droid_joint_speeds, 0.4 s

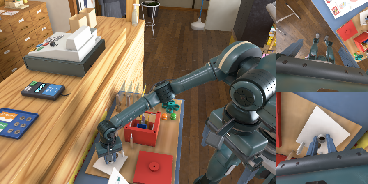R joints 55 25 -55 44 -125 79 104, 583 -301 33, 0 0 -100, 100 -3 0, 25. L joints 112 30 -82 99 -67 105 -106, 406 94 448, 0 0 -100, 0 -100 0, 110. Torso joints 488. Base. Camera 717 275 876, -34 -72 -61, -91 42 1

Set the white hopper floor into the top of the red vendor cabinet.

[0.17, 0.27, 0.06, 0.61, 0.12, 0.51, 0.24, 1.00, 0.00, 0.00, 0.00, 0.00, 0.00, 0.00, 0.00, 0.00, 0.000, 0.000, 0.000, 0.000]
